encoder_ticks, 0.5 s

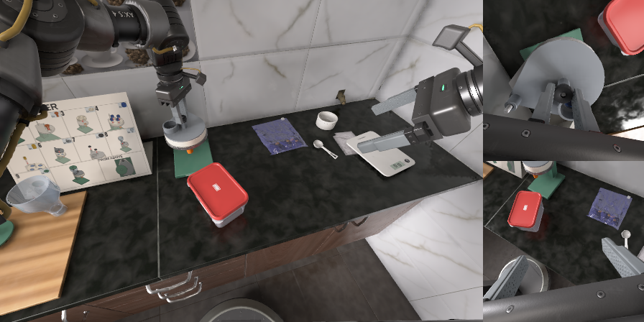R joints 111 67 -67 138 -74 19 -64, 428 -261 368, 41 49 -77, 83 -55 9, 110. L joints 115 3 -139 58 -61 45 -143, 668 185 219, 0 1 -100, -95 31 0, 27. Torso joints 767. Base. Camera 129 -2 610, 66 -1 -75, -1 -100 0
3315,2810,1285,3617,1204,2268,1318,110,3354,2086,467,2704,1350,2562,418,27,767,0,0,2048

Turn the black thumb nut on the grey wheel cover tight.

3312,2811,1284,3619,1206,2265,1318,110,3311,2095,575,2637,1215,2498,725,42,769,0,0,2048
